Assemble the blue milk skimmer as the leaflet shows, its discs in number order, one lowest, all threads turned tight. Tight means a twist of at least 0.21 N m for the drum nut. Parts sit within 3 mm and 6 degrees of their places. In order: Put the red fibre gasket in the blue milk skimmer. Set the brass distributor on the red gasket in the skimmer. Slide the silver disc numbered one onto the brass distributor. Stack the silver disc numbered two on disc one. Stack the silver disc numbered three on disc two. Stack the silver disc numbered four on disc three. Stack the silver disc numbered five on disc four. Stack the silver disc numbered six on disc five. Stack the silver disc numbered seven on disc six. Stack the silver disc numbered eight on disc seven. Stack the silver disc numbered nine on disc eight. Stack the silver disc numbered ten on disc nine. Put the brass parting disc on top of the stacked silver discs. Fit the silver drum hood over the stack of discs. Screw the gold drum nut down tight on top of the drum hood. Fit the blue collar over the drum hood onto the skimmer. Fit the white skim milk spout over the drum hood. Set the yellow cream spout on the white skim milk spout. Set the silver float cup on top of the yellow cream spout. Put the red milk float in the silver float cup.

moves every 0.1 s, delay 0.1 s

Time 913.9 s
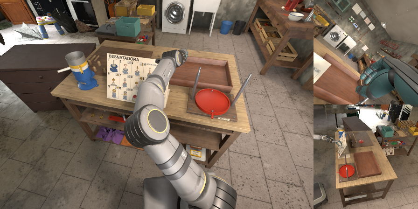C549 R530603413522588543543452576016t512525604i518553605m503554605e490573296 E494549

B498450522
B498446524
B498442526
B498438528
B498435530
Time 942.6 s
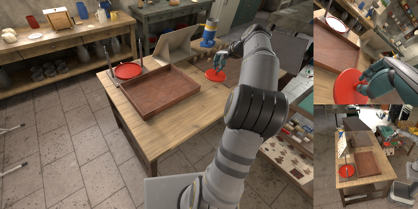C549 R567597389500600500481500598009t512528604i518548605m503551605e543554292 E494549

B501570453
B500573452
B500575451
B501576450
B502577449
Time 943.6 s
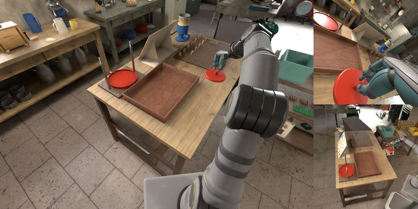C549 R567597389500600500481500598009t513528604i518548605m503550605e543554293 E494549

B501582446
B501582446
B501582446
B502581446
B502581446
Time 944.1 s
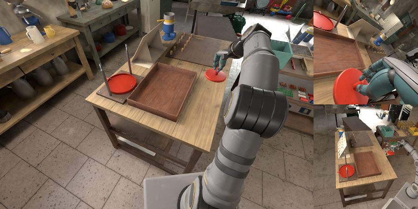C549 R567597389500600500481500598009t513528604i518548605m503550605e543553292 E494549

B501580447
B501579448
B501578448
B501577449
B501575450
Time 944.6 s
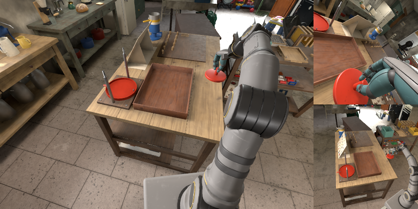C549 R567597389500600500481500598009t513528604i518548605m503550605e543553292 E494549

B501574452
B501572453
B500570454
B500567455
B500565456
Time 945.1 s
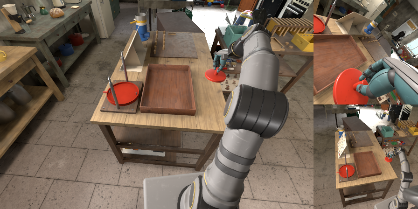C549 R567597389500600500481500598009t513528604i518548605m503550605e543553292 E494549

B501563458
B500560460
B500557462
B500554464
B500551466
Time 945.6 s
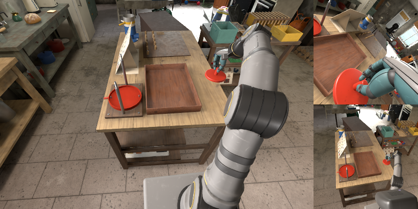C549 R567597389500600500481500598009t513528604i518548605m503550605e543553292 E494549

B500548469
R501500500 B499545471
B499542473
B500538475
B500534477
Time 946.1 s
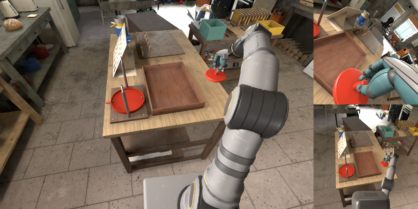C549 R567597389500600500481500598009t513528604i518548605m503550605e543553292 E494549

B500530479
B499527482
B499523485
B499519488
B500515490
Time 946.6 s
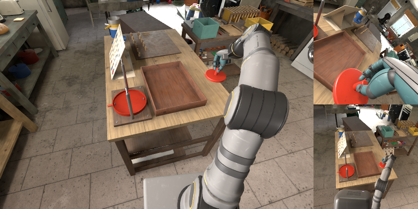C549 R567597389500600500481500598009t513528604i518548605m503550605e543553292 E494549

B500511492
B500507495
hold
B500503498
B499506496
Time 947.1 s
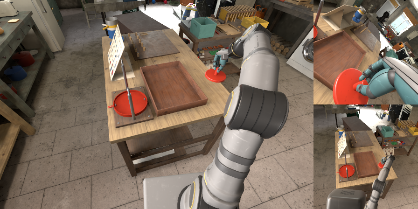C549 R567597389500600500481500598009t513528604i518548605m503550605e543553292 E494549

B498511492
B498516488
Rt499507498 B497521484
B497526480
B496530476
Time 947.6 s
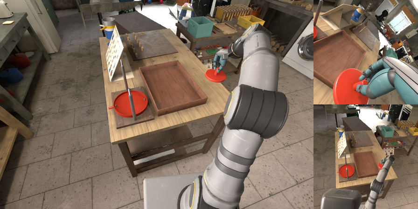C549 R567597388500600500481500598009t513528604i518548605m503550605e543553292 E494549

B496535473
B495539470
B494544466
B494548463
B494552460
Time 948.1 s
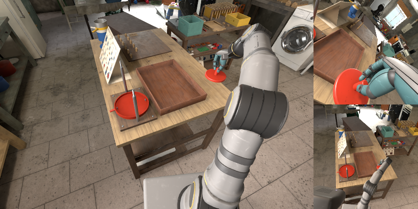C549 R567597388500600500481500598008t512528604i518548605m503551605e543553292 E494549

B494556457
B493559454
B493563452
B493566450
B493568448
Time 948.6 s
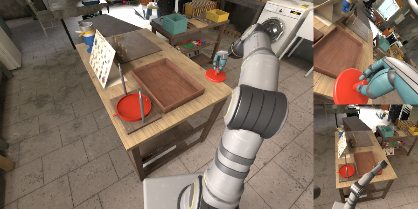C549 R567597389500600500481500598008t512528604i518548605m503551605e543553292 E494549

B492570446
B492573444
B492575442
B493577441
B492578440
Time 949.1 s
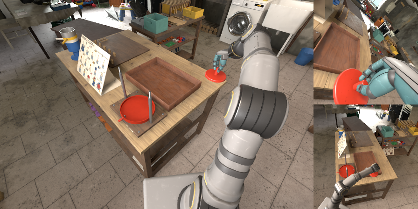C549 R567597389500600500481500598008t512528604i518548605m503551605e543553292 E494549

B492579439
B492580439
B493580438
B492580438
B492580439
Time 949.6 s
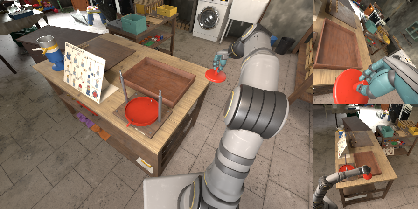C549 R567597389500600500481500598008t512528604i518548605m503551605e543553292 E494549

B492580439
B493579440
B492577440
B492575442
B492574443
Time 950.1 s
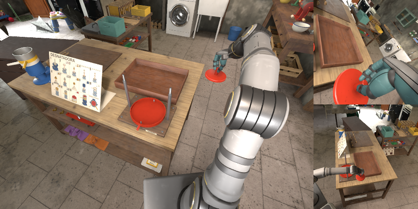C549 R567597389500600500481500598008t512528604i518548605m503551605e543553292 E494549

B493572445
B493570446
B493567449
B493564451
B493561453
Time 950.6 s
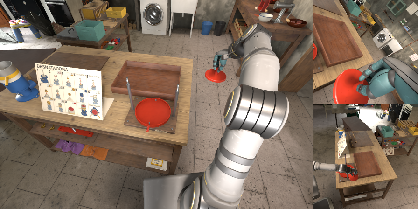C549 R567597389500600500481500598008t512528604i518548605m503551605e543553292 E494549

B494557456
B494554459
B494550462
B494546464
B495541468
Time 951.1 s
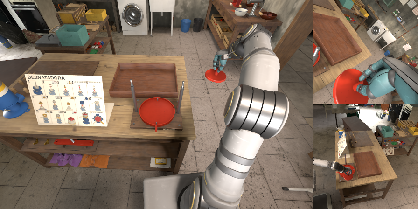C549 R567597389500600500481500598008t512528604i518548605m503551605e543553292 E494549

B495537471
B496533475
B496528478
B497523482
B497518486
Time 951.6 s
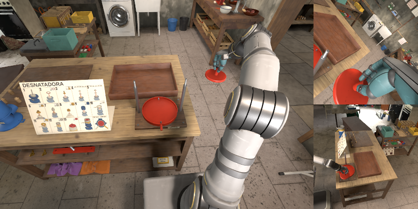C549 R567597389500600500481500598008t512528604i518548605m503551605e544553292 E494549

B498514490
B499509493
hold
hold
hold
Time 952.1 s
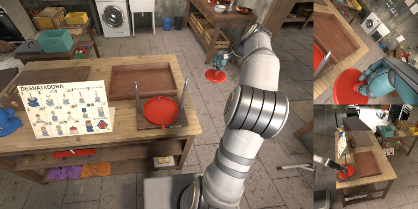C549 R567597389500600500481500598008t512528604i518548605m503551605e544553292 E494549

hold
hold
B500502500
B502507500
B504514500
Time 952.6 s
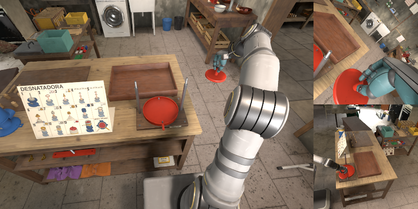C549 R567597389500600500481500598008t512528604i518548605m503551605e543553292 E494549

B506522500
B508530500
Rt501507498m501495497 B510538501
B512545501
B514551501
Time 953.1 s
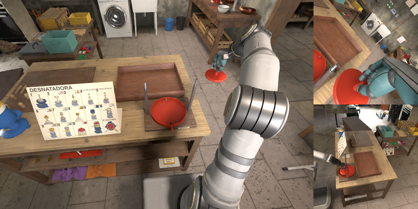C549 R567597389500600500481500598008t513528604i518548605m503550605e545553292 E494549

B515557500
B516562501
B517566501
B519569501
B519571501
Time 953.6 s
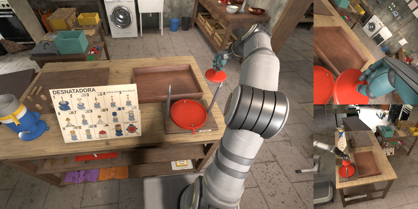C549 R567597389500600500481500598009t513528604i518548605m504550604e547553292 E494549

B520573501
B520574501
B520574501
B519573501
B518571501
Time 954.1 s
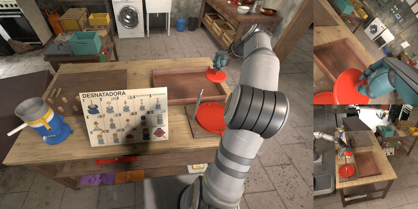C549 R567597388500600500481500598009t513528604i518548605m504550604e547553291 E494549

B518568501
B517565501
B516560500
B515555500
B513549501
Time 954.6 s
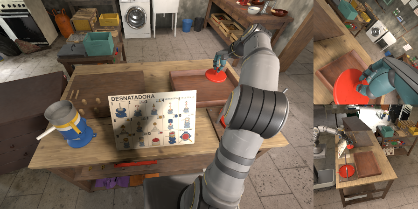C549 R567597389500600500481500598009t513528604i518548605m504550604e546553292 E494549

B511542501
B509535500
B508528500
B506521500
B503512500
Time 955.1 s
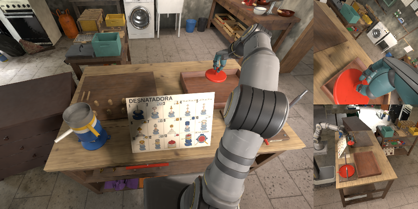C549 R567597389500600500481500598009t513528604i518548605m504550604e545553292 E494549

hold
hold
hold
hold
R487500501500498500500
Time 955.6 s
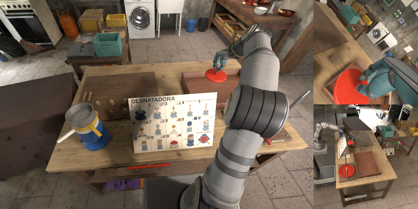C549 R567597389500600500481500598009t513528604i518548605m504550604e543553292 E494549

R473500501500496500500
R454499501500494500500t499508498i499498500m500496499
R441499501500492500500
R432499500500491500500
R429500500500490500500
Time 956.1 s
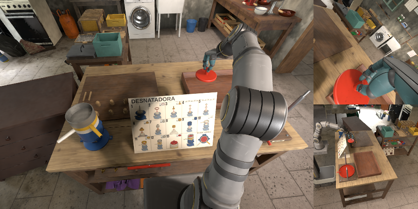C549 R553597389500600500474500597009t513529604i518549605m503551605e540552290 E494549

R428500499500490500500
R428500498500490500500t500508497i500496498m500494497
R428501496500490500500t500509497i500495498
R428501494500490501500t500508497i500496498
R429502492500490501500t500507498i500498500m501495498
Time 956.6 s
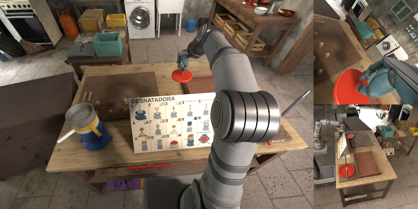C549 R524597388501600500461500592008t513529604i518548605m503551605e534550287 E494549

R430503489500489501500
R430503486500489500500
R430504484500489500500
R431504481500490500500
R432506478499490501500
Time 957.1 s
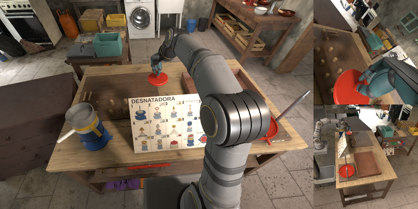C549 R498598384501600501449500586008t513528604i518548605m504551605e530550286 E494549

R434506474500490501500
R436507471500490501500
R437508467500490500500
R439509465500490500500
R440509463499490500500
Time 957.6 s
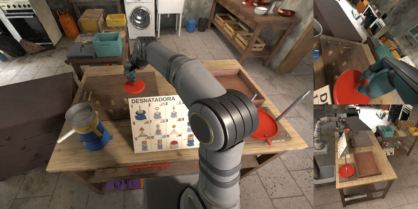C549 R468602372500600500436500577008t513528604i518548605m504551605e525550285 E494549

R440509463500490501500
R440509463500490501500
R439509464500490500500
R438508467500490500500
R436507470500490500500
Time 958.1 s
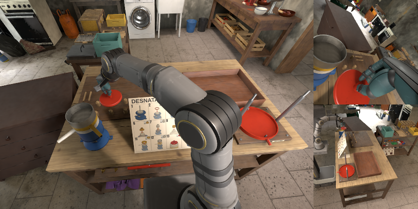C549 R443605357500600500426500567008t513528604i518548605m504551605e519551285 E494549

R434507474500490501500
R436506478500490501500
R445505482500491501500t500509497i499497498
R457503487500493501500t500510497i499496498
R474501492t501511496i499495498m500494497
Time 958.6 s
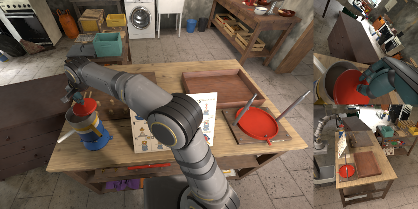C549 R418608347501600500418500557008t513529604i518548605m504551605e507558290 E494549

Rt500509497i500497499m500494498
Rt500507498i500498500m500495498
hold
hold
Ri500497499
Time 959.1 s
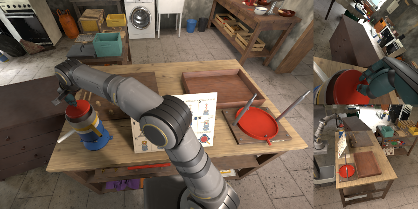C549 R413608346500600500416500555008t513529604i518548605m503551605e502561292 E494549

hold
hold
R502499501
hold
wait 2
R501508499500500502500
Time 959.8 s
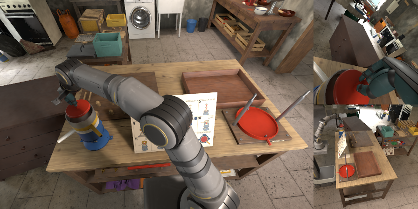C549 R413608346500600500416500555008t513529604i518548605m503551605e503561292 E494549

R500518497501500503500
R500527497
R500530498500500502500
R501528500
R501522501
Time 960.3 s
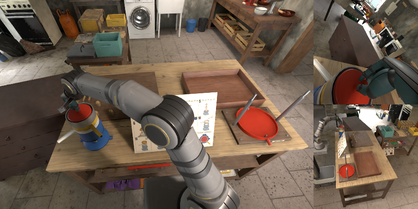C549 R412617345497600501416497555008t513529604i518548605m503551605e503561291 E494549

R502513501
R501506500
hold
R501500500
hold
hold
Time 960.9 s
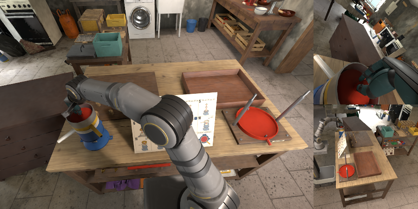C549 R412621345497600500416497555010t512528604i518548606m503551605e503561292 E494549

Rt500504499i500499500m500498499
Rt500499500i500499500m500499500
Ri500501500m500501500
Rt500498500i500502500m500502500
Rt500498500i500503500m500503500
Rt500497500i500503500m500503500
Rt500492500i500511500m500508500
Rt500486500i500516500m500513500
Rt500482500i500519500m500516500
Rt500483500i499517500m501515500
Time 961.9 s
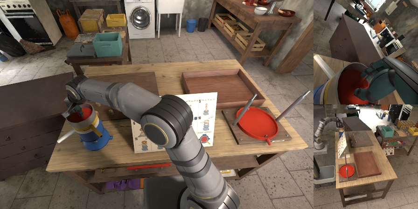C549 R412622345497600500416497555033t512517604i518562606m503563605e503561292 E494549

Rt500489500
hold
Rm500502500
hold
R501493501
R501481501
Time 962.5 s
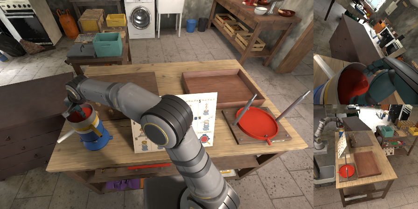C549 R412622345497600500416497555060t512503604i518575606m504575605e503561292 E494549

R505468498
R512459493
R522458487
R532463480
R536471478
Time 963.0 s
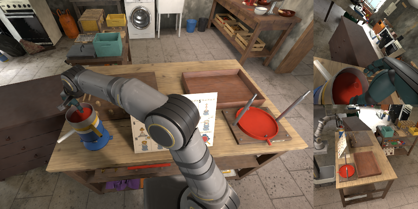C549 R415610343497600500416497555060t512503604i517576606m504575605e506558289 E494549

R534479478
R526487484
R516493491
hold
hold
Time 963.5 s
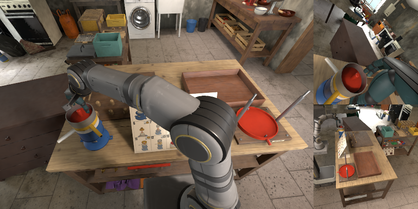C549 R427602336496600501417497555060t512503604i517576606m504575605e517550280 E494549

hold
hold
hold
hold
hold
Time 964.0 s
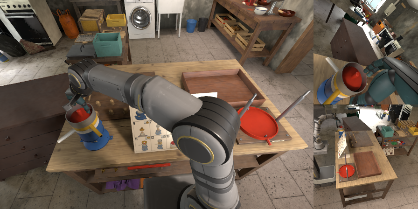C549 R427602336497600500416497555060t512503604i517576606m504575605e517550280 E494549

hold
hold
hold
hold
hold
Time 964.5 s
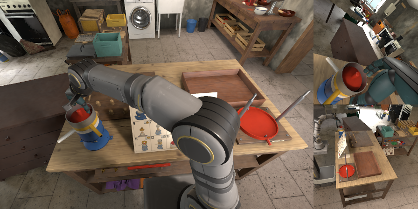C549 R427602336497600500416497555060t512503604i517576606m504575605e517550280 E494549

done
